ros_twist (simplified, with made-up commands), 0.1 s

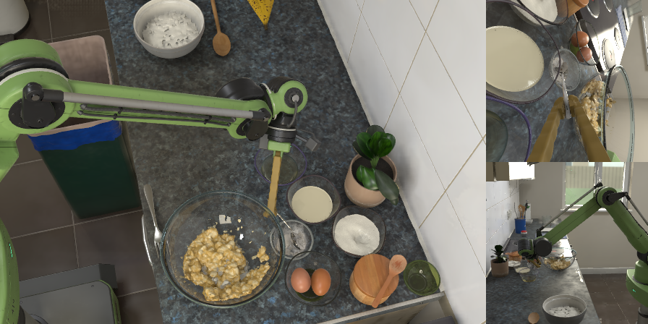R 774 -43 61, -28 -70 -66, -29 -59 75, 3. Camera 559 -555 1241, 13 47 -87, 97 -24 2

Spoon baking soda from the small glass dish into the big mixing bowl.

twist: {linear: {x: 0.013, y: 0.030, z: 0.001}, angular: {x: 0.22, y: -0.38, z: -0.03}}
gripper: {position: 0.000}
